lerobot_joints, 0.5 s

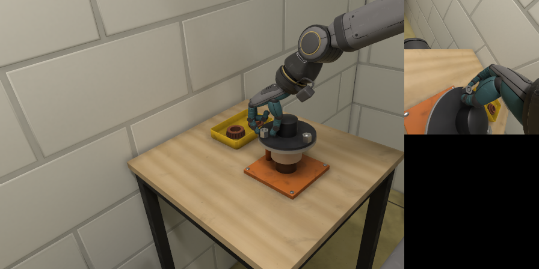R joints -32 0 -26 118 21 29 -32, 473 84 127, -1 0 -100, 93 38 -1, 13, tips 12 22 104, 13 57 105, 6 37 60. Torso joints 447. Base. Camera 67 561 504, 69 -52 -51, -65 -75 -12
{"j1.pos": -31.6, "j2.pos": -0.1, "j3.pos": -26.0, "j4.pos": 117.8, "j5.pos": 20.9, "j6.pos": 28.9, "j7.pos": -31.9, "grip.pos": 16, "thumb_x.pos": 12.4, "thumb_y.pos": 21.8, "thumb_z.pos": 104.2, "index_x.pos": 12.7, "index_y.pos": 56.7, "index_z.pos": 105.2, "middle_x.pos": 5.6, "middle_y.pos": 37.2, "middle_z.pos": 60.0, "t1.pos": 447.4, "forward.pos": 0.0, "left.pos": 0.0, "turn_left.pos": 0.0}

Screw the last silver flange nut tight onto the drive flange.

{"j1.pos": -32.3, "j2.pos": -1.0, "j3.pos": -25.4, "j4.pos": 118.6, "j5.pos": 15.7, "j6.pos": 27.1, "j7.pos": -24.2, "grip.pos": 0, "thumb_x.pos": 13.5, "thumb_y.pos": 28.9, "thumb_z.pos": 103.3, "index_x.pos": 13.7, "index_y.pos": 47.2, "index_z.pos": 103.5, "middle_x.pos": 4.8, "middle_y.pos": 36.6, "middle_z.pos": 61.5, "t1.pos": 447.4, "forward.pos": 0.0, "left.pos": 0.0, "turn_left.pos": 0.0}
